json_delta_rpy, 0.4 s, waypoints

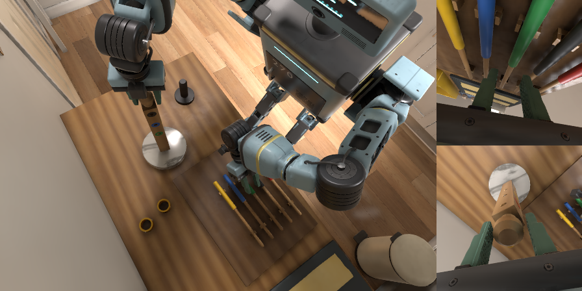R 562 -162 352, -2 -2 -100, -78 63 0, 45. L 440 157 65, 14 64 -76, -99 9 -11, 32. Base. Camera 692 192 925, -29 -24 -93, -73 68 5

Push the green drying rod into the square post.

{"right": {"position": {"x": -0.7, "y": -0.1, "z": 0.1}, "rotation": {"roll": 0.3, "pitch": 0.0, "yaw": 6.8}, "grip": 0.45}, "left": {"position": {"x": -0.2, "y": -1.0, "z": -4.3}, "rotation": {"roll": 0.0, "pitch": 0.7, "yaw": -0.2}}}
